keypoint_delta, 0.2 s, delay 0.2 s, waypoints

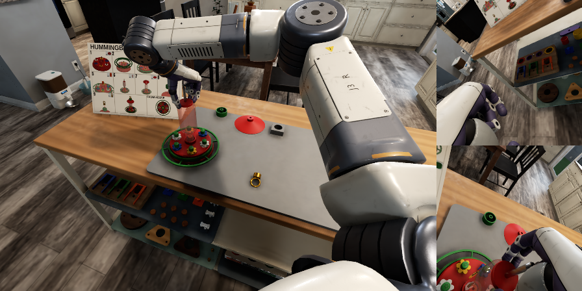R -101 331 545, -1 100 1, 65 0 76, 37, tips 16 21 124, 23 72 125, 6 73 125, -10 43 56, -22 42 51. L -503 470 70, -1 100 9, 14 9 -99, 23, tips 17 -20 106, 16 -73 108, 6 -44 74, -10 -40 66, -21 -39 59. Base. Head -33 44. Camera 546, 0 69 72, 100 0 0

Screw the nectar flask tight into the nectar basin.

R500502501497500546509500451t501520495i499490498m501490497r500499500l500500500 L500501501501499495500499503t500500500i500500500m500500500l501501500 B500500500 E502500
